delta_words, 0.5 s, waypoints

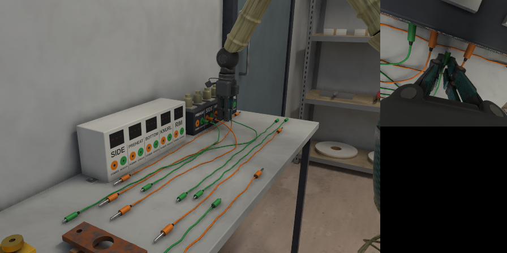R 136 376 1257, -2 100 2, 53 -1 85, 11. Camera 433, 0 32 95, 100 1 0

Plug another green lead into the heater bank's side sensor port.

R left 4 away 2 tipaway 0 close 11
